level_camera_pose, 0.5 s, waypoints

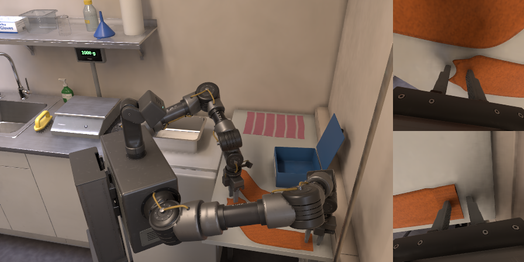R 388 1041 853, -7 100 1, 97 7 -23, 32. L 118 1041 1094, 2 100 -6, 34 -7 -94, 32. Base. Camera 1055, -2 54 84, 100 4 0
R597760463493600501597507477032 L530760523502600494534493406032 B500500500

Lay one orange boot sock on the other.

R594761464493600502597507477000 L530761520502600494534493406000
